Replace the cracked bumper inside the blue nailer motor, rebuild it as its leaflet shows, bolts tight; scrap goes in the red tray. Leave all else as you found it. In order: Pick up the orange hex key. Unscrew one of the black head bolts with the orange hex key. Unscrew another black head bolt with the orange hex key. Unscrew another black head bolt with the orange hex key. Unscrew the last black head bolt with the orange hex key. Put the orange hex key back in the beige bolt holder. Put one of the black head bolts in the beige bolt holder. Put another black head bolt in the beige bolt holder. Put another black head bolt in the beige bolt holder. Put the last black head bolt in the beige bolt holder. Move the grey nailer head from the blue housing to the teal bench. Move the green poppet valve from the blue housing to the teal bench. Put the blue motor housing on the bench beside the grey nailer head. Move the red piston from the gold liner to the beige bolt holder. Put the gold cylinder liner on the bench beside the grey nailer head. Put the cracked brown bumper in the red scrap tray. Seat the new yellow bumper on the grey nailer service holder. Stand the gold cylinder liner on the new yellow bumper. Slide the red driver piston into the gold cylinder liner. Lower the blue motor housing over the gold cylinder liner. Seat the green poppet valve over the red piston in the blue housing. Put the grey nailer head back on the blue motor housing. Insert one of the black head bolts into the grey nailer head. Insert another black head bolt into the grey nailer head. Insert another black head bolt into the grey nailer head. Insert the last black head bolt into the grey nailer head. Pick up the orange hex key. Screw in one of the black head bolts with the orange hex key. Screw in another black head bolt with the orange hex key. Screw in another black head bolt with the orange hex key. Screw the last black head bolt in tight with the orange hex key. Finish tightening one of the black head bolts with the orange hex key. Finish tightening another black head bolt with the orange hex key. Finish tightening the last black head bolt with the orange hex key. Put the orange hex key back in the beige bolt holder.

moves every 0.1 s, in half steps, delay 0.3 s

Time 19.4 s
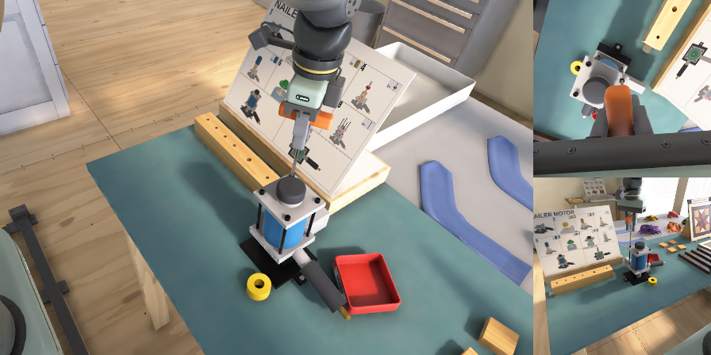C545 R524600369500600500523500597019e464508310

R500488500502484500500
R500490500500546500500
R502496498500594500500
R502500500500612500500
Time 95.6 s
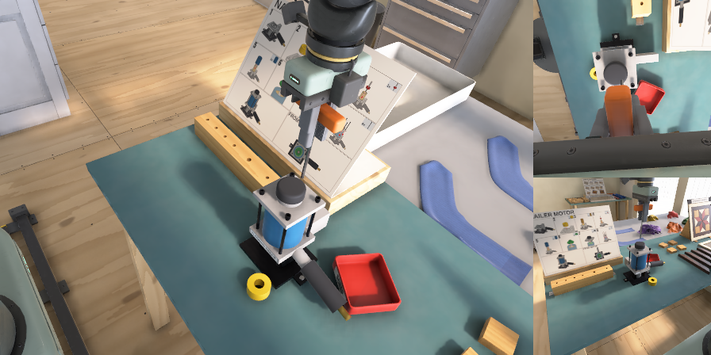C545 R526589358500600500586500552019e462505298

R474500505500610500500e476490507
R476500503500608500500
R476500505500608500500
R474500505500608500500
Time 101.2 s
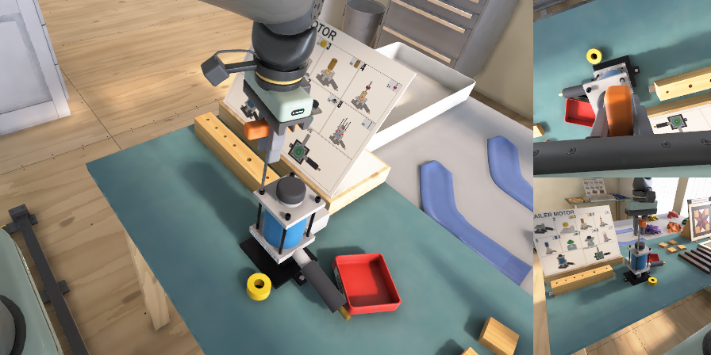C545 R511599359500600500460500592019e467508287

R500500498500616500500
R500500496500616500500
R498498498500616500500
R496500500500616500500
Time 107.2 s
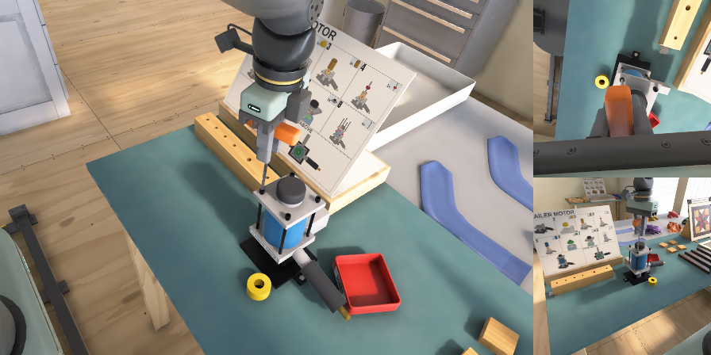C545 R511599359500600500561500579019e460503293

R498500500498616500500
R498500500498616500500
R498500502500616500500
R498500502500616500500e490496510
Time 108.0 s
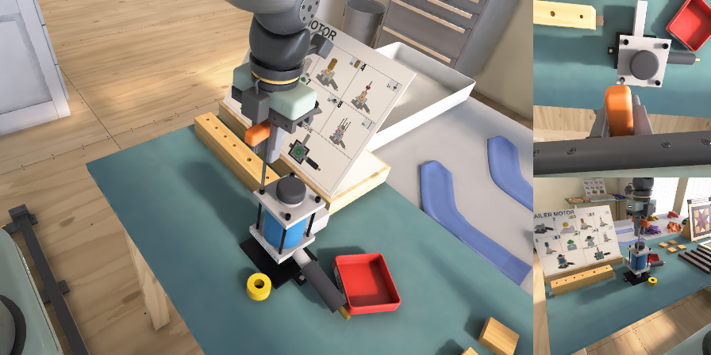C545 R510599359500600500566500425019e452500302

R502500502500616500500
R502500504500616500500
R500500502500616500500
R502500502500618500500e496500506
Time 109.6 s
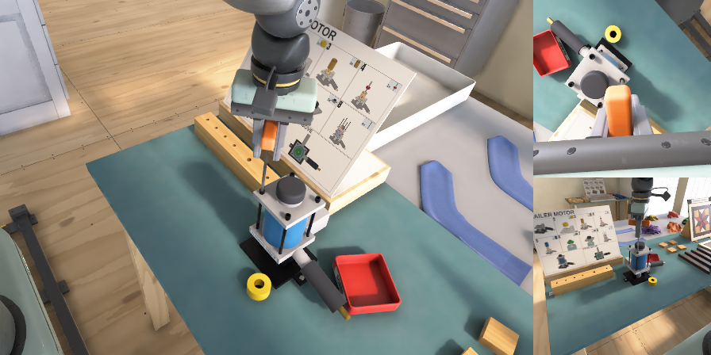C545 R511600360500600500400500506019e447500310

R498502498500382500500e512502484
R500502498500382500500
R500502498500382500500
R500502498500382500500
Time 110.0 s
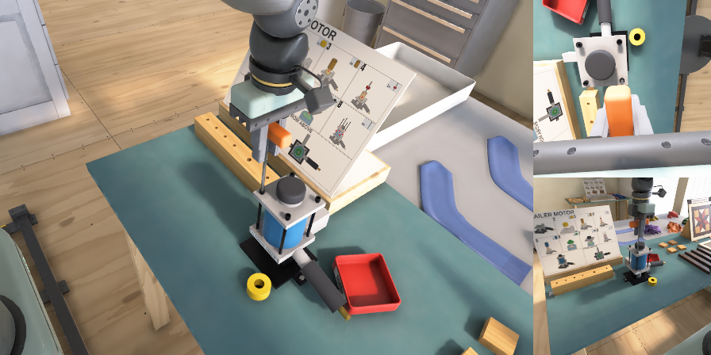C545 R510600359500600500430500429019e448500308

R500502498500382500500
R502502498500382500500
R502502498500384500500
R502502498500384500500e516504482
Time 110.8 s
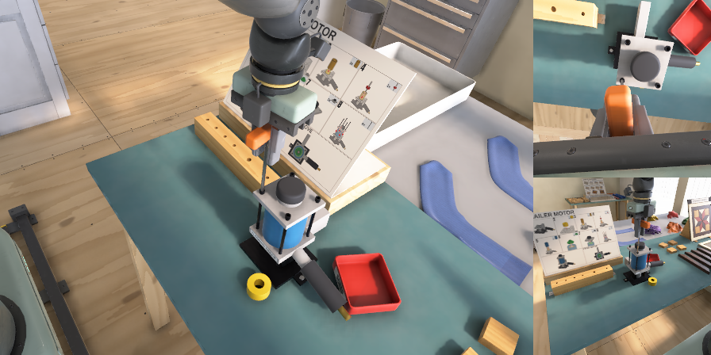C545 R510600358500600500584500446019e453501302

R502502500502384500500
R502502502500382500500
R502502502500382500500
R502502502500384502500e531514471
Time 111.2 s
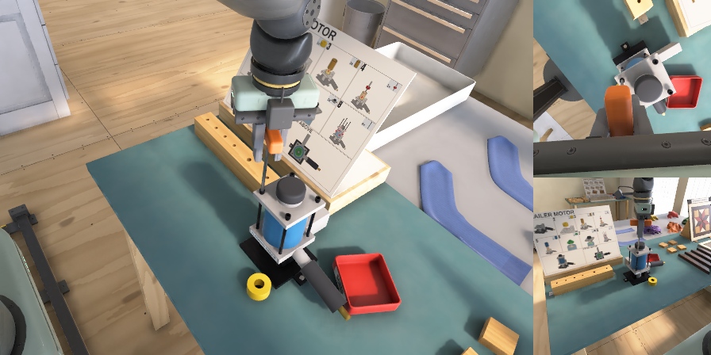C545 R511600358500600500595500530019e456502298

R502502502502384502500
R500502502502384502500
R500502502500384500500
R500502502500390500500
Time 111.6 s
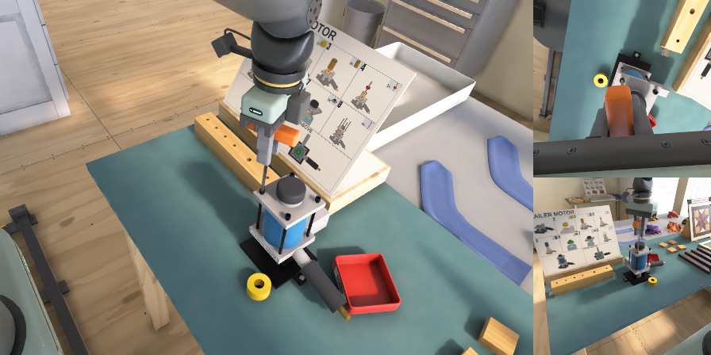C545 R511600359500600499537500593019e461504293

R500496502500432502500
R500488500502484502500
R500490498500546500500
R500496498500594498500e473482523
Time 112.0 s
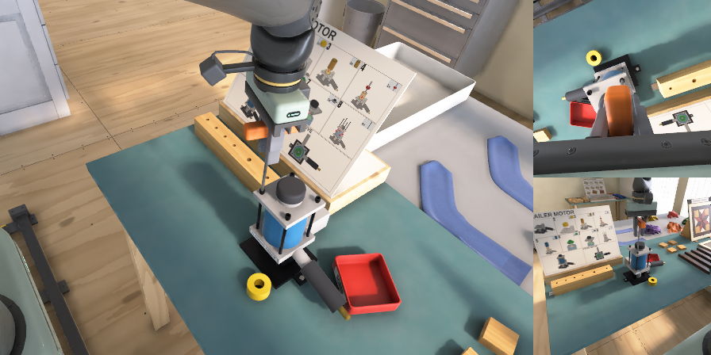C545 R511600359500600500457500590019e468508287

R498500500500612500500
R498500498500616500500
R498500498500616500500
R500500498500616500500
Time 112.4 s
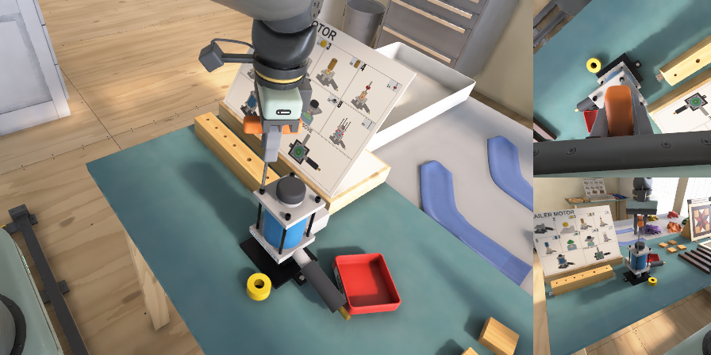C545 R511598359500600500499500600019e465507288

R500500496498616500500
R498500500498616500500
R498498500500616500500
R498500500500616500500
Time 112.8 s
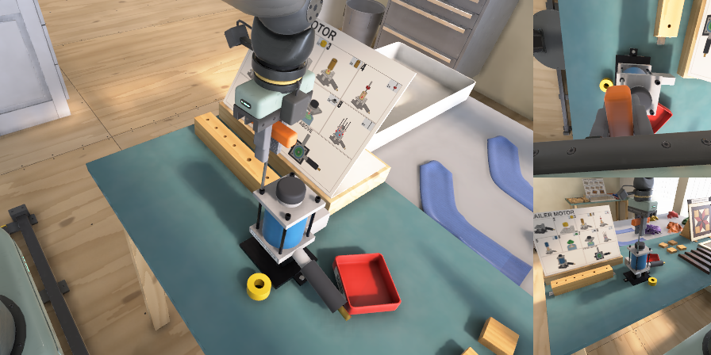C545 R511598358500600500577500564019e459503294

R498500500500616500500
R496500502500616500500e488496512
R498500500500616500500
R500500500500616500500
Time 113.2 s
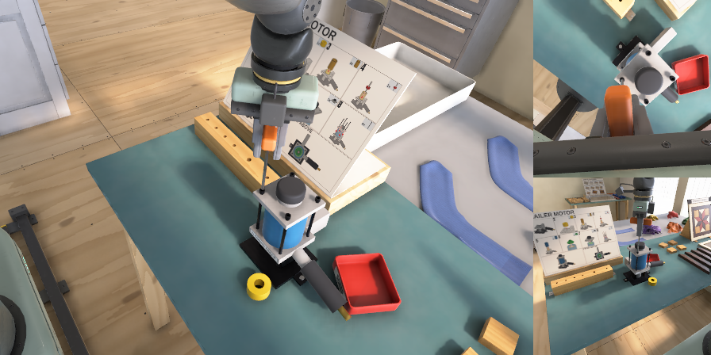C545 R510598358500600500598500481019e454501299

R498500504500616500500
R498500504500616500500
R500500502500616500500
R502500502500618500500
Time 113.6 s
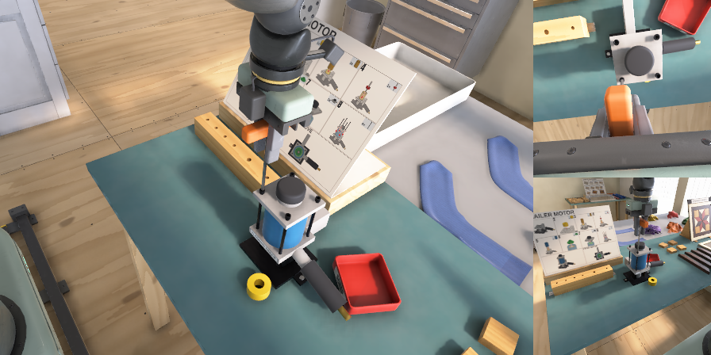C545 R510598359500600500548500412019e451500302

R502500502500616500500
R502500502500616500500
R502500502500616500500e496500506
R502500502500616500500
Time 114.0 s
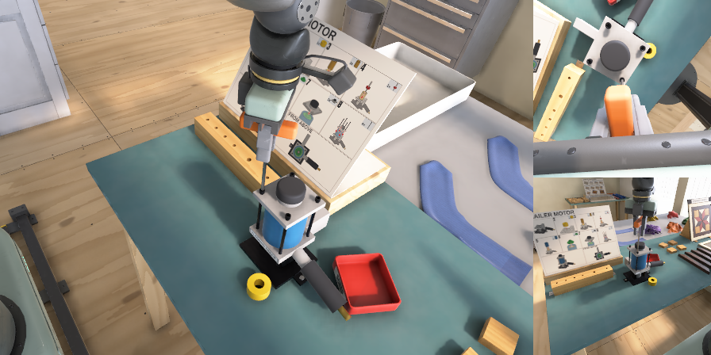C545 R510599359500600500462500407019e449500306

R502500500500616500500
R500500500500610500500
R500504500500568500500
R500510500500524500500
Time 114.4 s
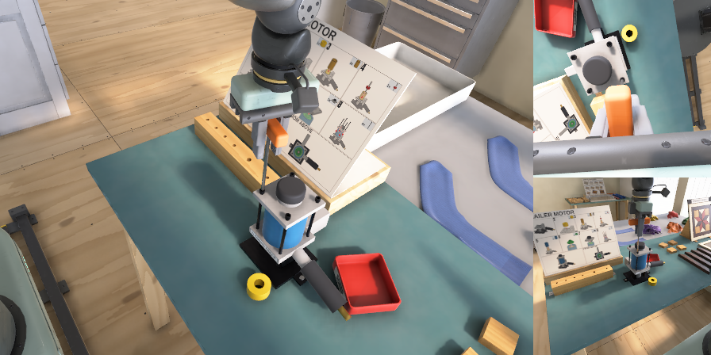C545 R511599360500600500405500470019e448500308

hold
R500502500
hold
R500502500
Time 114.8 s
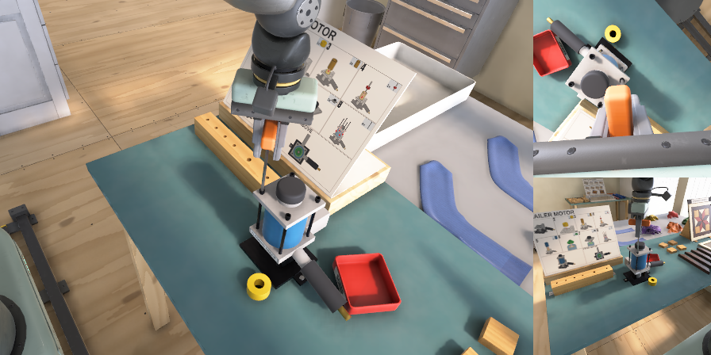C545 R511600360500600500401500512019e447500310

R500502500500492500500
R498502500500450500500
R498502500500406500500
R498502500500386500500
R498502500500382500500
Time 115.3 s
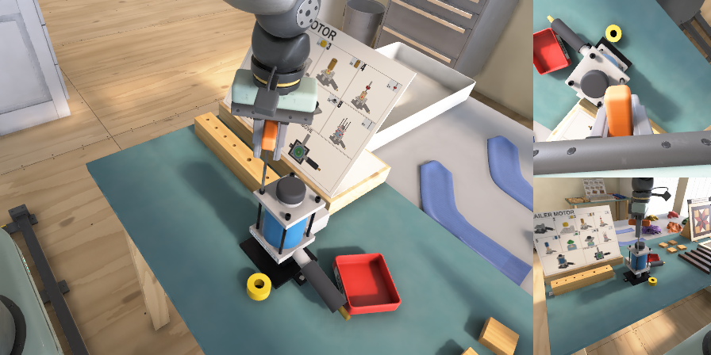C545 R511600360500600501400500504019e447500310

R498502498500382500500e514502484
R498502498500382500500
R500502498500382500500
R500502498500382500500
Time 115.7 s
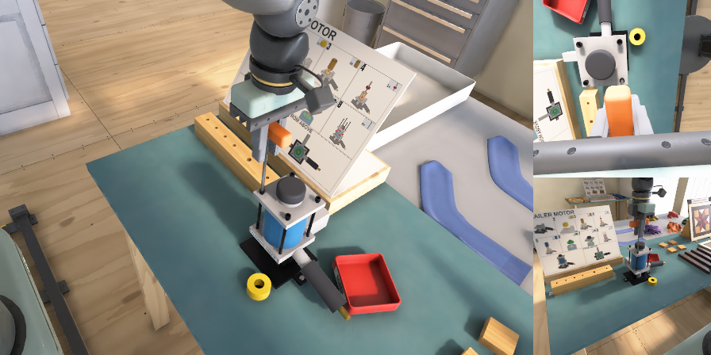C545 R510600359500600500430500428019e448500308

R500502498500384500500
R502502498500384500500
R502502498500384500500
R502502498500384500500e517506480
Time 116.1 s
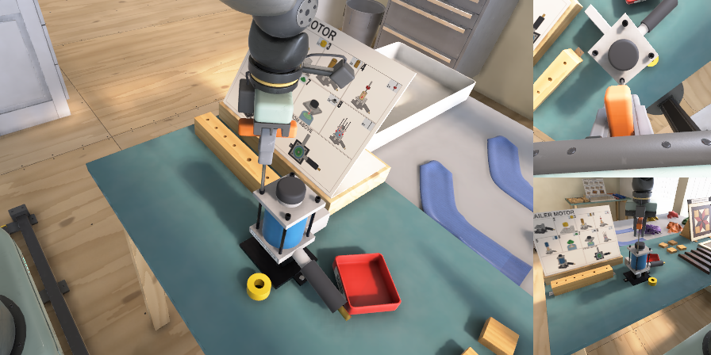C545 R510600359500600500512500401019e450500305

R502502500500384500500
R502502500500382500500
R502502500500382500500
R502502500502384500500
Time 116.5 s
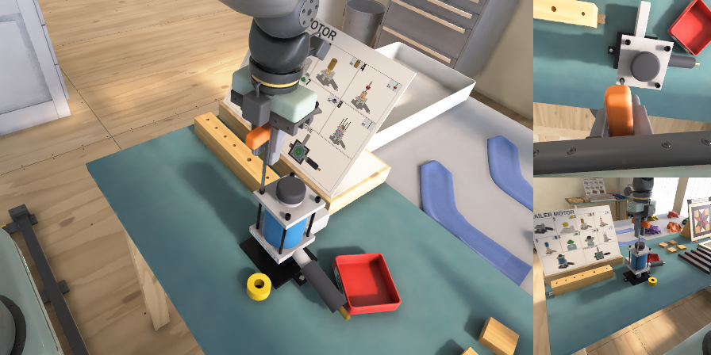C545 R510600358500600500584500446019e453501301

R502502500502384502500
R502502502500384500500e527512473
R502502502500384500500
R502502502502384502500
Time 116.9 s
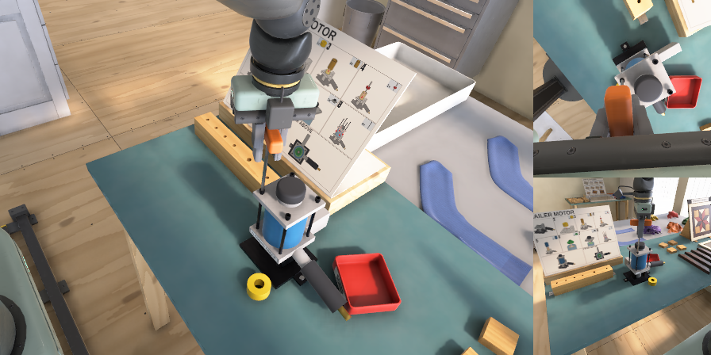C545 R511600358500600500595500531019e456502297

R502502502500384502500
R500502504500382502500
R500502502500384502500
R500502502502392502500
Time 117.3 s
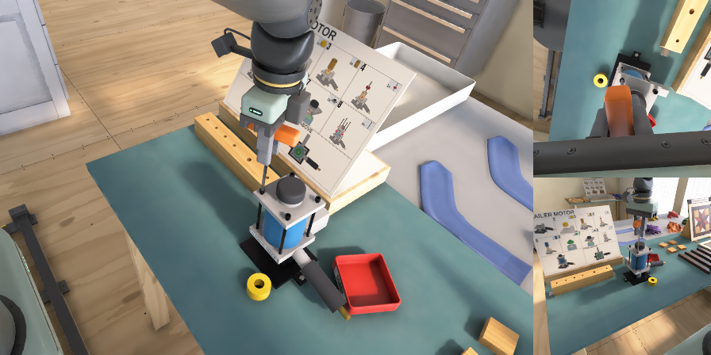C545 R511600359500600500537500593019e462504292

R500494500502432500500e523518473
R500488500500484500500
R500490500500546500500
R498498500500594500500
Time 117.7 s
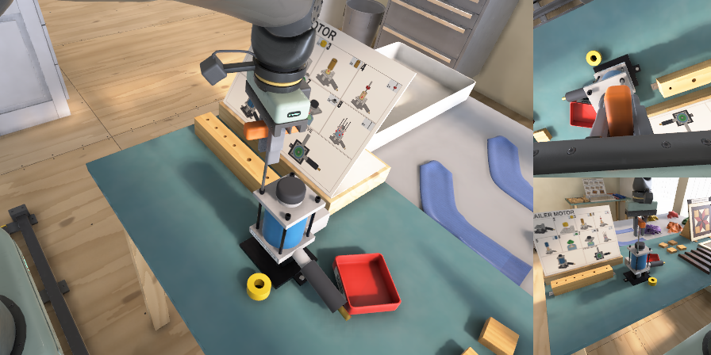C545 R511599359500600500457500590019e469509286

R498500498500614500500
R500500498500616500500
R500500498500616500500
R498500498500616500500
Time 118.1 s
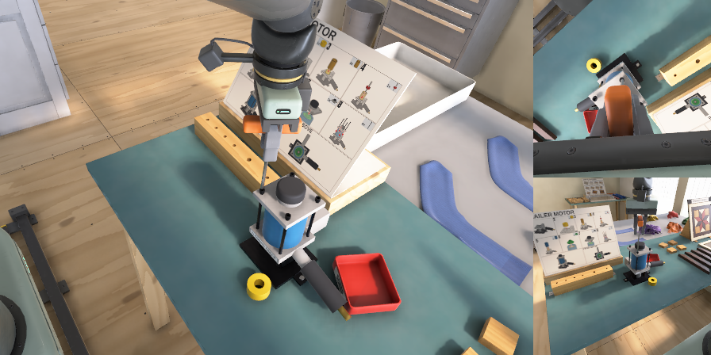C545 R511598359500600500499500600019e466507287

R498500498500616500500
R498500498500616500500
R498500500500616500500e484492516
R498498500498616500500
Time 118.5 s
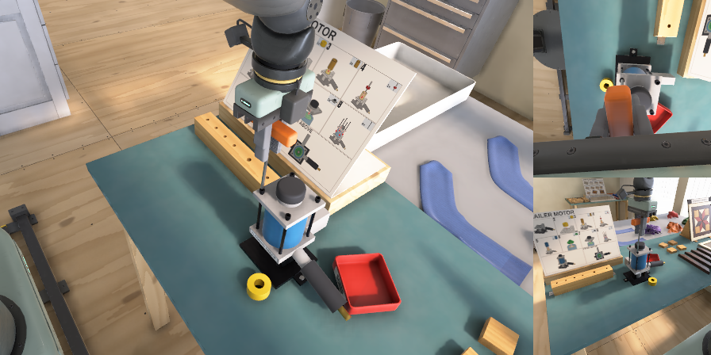C545 R511598358500600500577500564019e459503294

R498500500498616500500
R498500502500616500500
R498500502500616500500
R498500500500616500500
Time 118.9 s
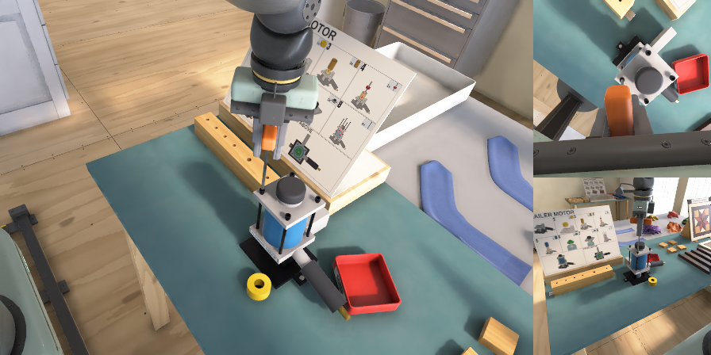C545 R510598358500600500598500481019e455501298

R498500502500616500500
R500500502500616500500
R502500502500616500500
R500500504500616500500e494500508
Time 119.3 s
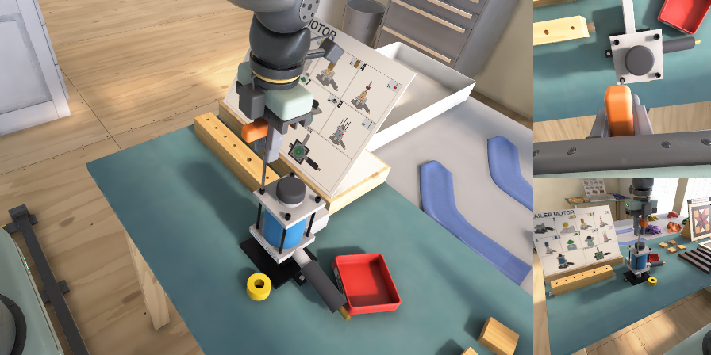C545 R510598359500600500548500412019e451500302

R500500502500616498500
R502500502500616500500
R502500502500616500500
R502500500500616500500
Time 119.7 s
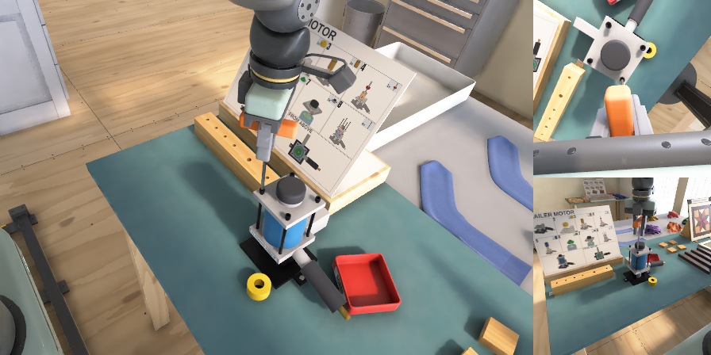C545 R510598359500600500462500407019e449500305

R502500500500616500500
R502500500500608500500
R502506502500568500500
R500510500500524498500
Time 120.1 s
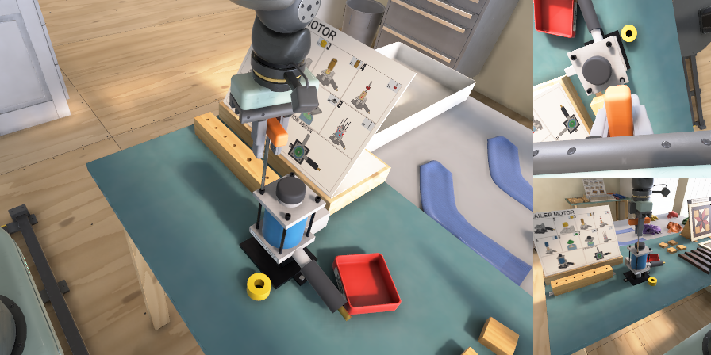C545 R510598359500600500405500470019e448500308

hold
R500502500500500500500
hold
hold
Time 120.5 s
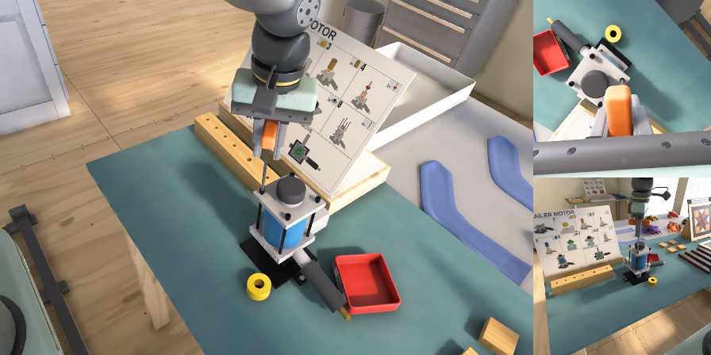C545 R511599360500600500401500511019e447500310

R498502500500450500500
R498502500500402500500e512500486
R498502500500384500500
R498502498500382500500
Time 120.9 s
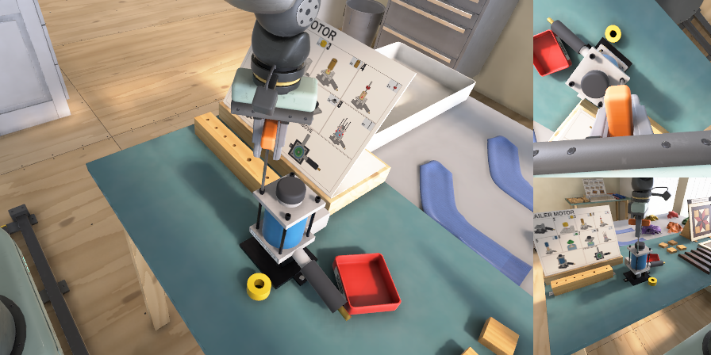C545 R511599360500600500400500507019e447500310

R498502498500382500500
R500502498500382500500
R500502498500382500500
R500502498500382500500
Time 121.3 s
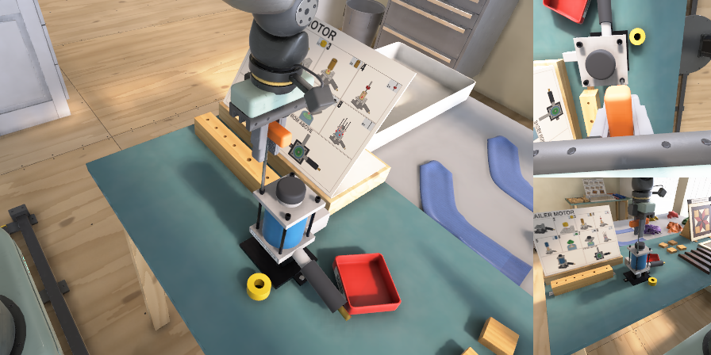C545 R510599359500600500430501429019e449500307

R500502498500382500500e514504484
R502502498500382500500
R502502498500382500500
R502502500500382500500
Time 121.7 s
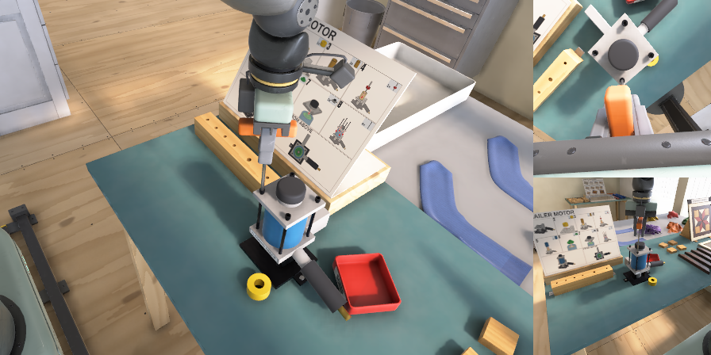C545 R510599359500600500511500401019e450500305

R502502500500384500500
R502502500502384500500e517506478
R502502500502382500500
R502502500502382500500
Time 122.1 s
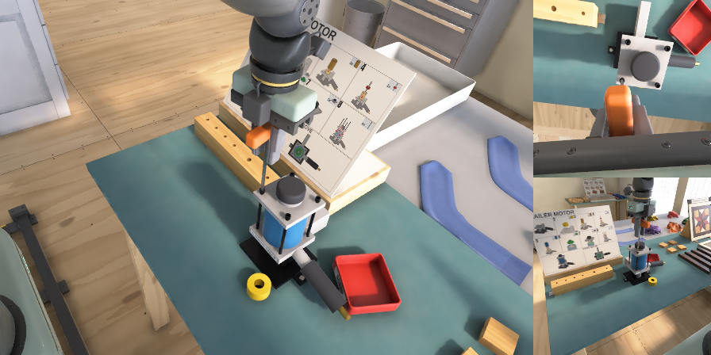C545 R510599358500600499584500446019e453501301

R502502502500382500500
R502502502500382500500e529512473
R502502502500382502500
R502502502502382502500
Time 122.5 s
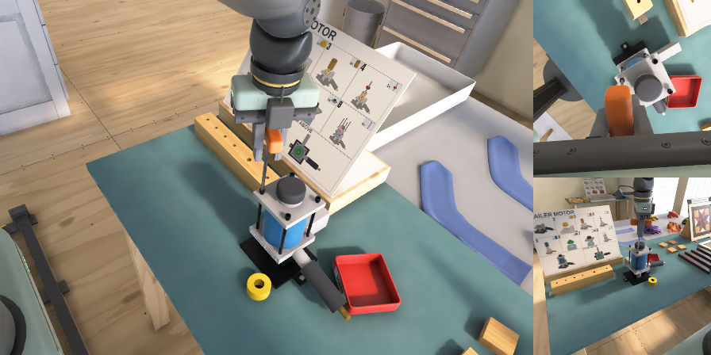C545 R511599358501600500595500530019e456502297

R500502502502382502500
R500502504500384502500
R500502504500384502500
R500500502500392502500e539528465
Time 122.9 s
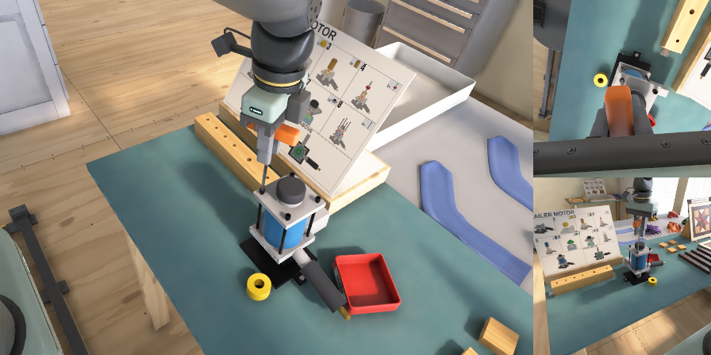C545 R511599359501600500536500593019e462505291

R500488500502432500500
R500476502502478500500
R498466508500512500500
R502470516498534500500
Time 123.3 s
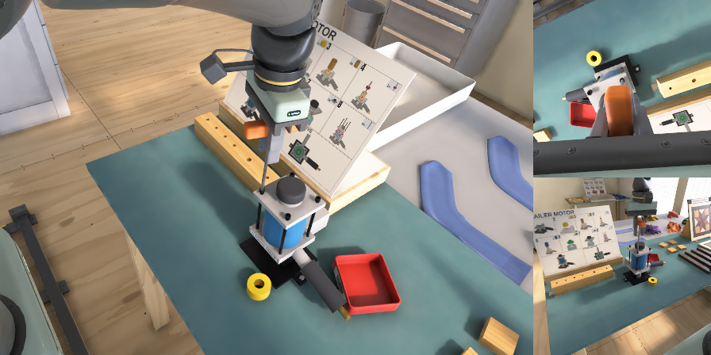C545 R511599359500600500457500590019e470509285

R505492528500562500500
R505518540500588500500
R505534548500602500500
R505540550500606500500
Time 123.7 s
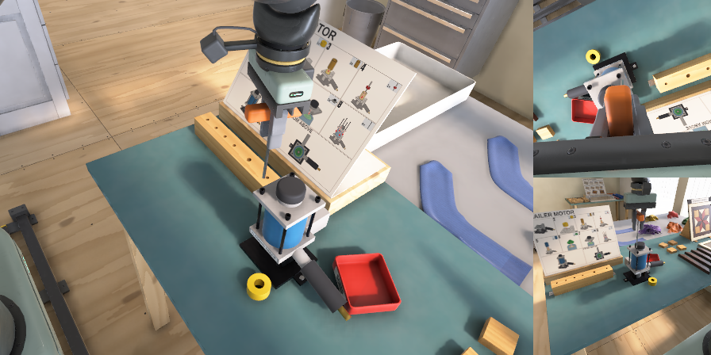C545 R511593362500600500471500596019e468508286

R507542548500608500500
R507542548500610498500e513516556
R505542550500610498500
R505542550500610500500
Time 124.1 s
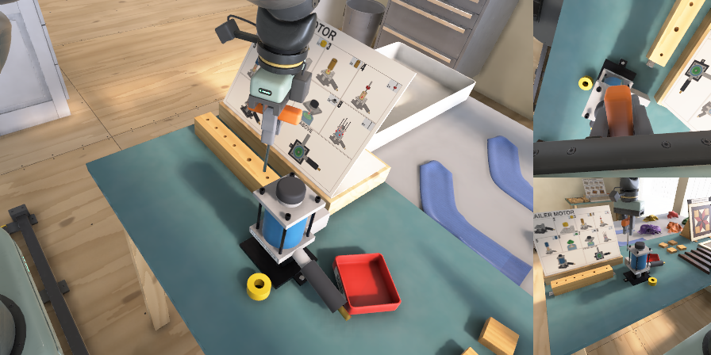C545 R512601372500600500546500589019e469509298

R507542550500610500500
R507542550500610498500
R505542550500610498500
R505544548500608500500
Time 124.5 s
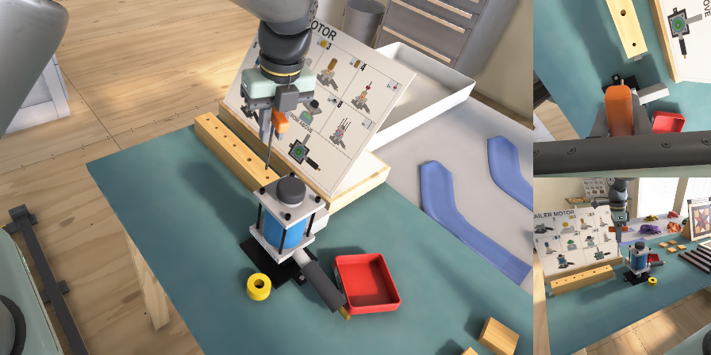C545 R514610383500600500597501526019e472513311

R507548544502600500500
R505552538500586500500e507530548
R503544526500554498500e509526532
R500532510500524498500
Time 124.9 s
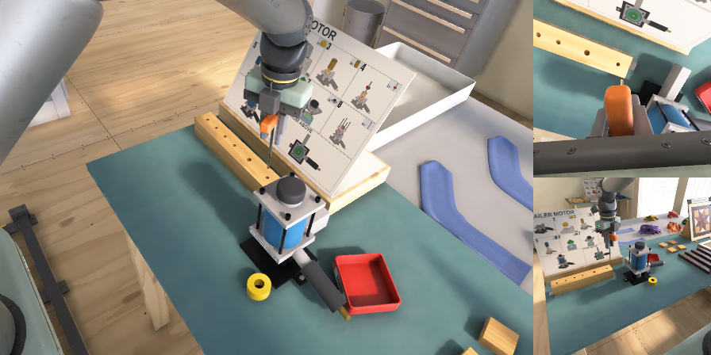C545 R515620394500600500585500447019e472518325

R500516500
hold
hold
hold
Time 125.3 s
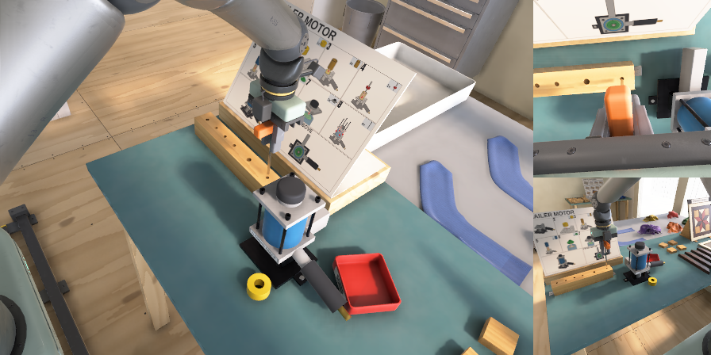C545 R515628398500600500561499421019e474524332

R500504500500500504500
R502510502498500506500
R502514502
R500514500
hold
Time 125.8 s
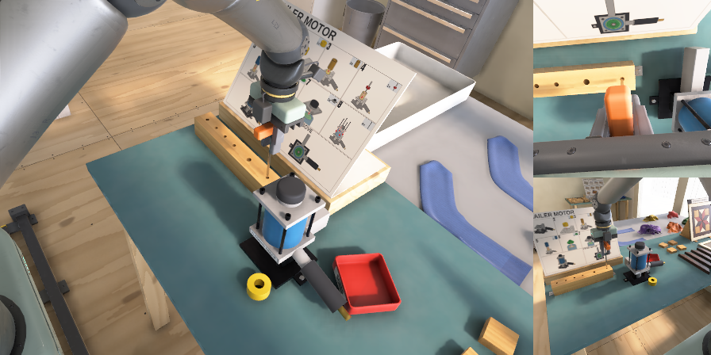C545 R516629398499600499562500421019e474524332

R500504500
hold
hold
R500512500
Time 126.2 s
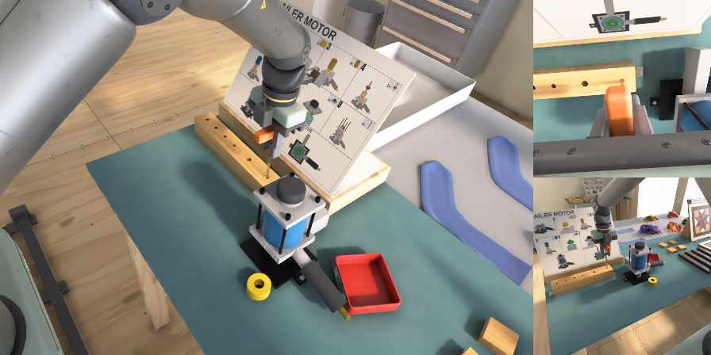C545 R516632398498600499562500421019e476526333

R500526500
R500540500
R500544500
R500536500
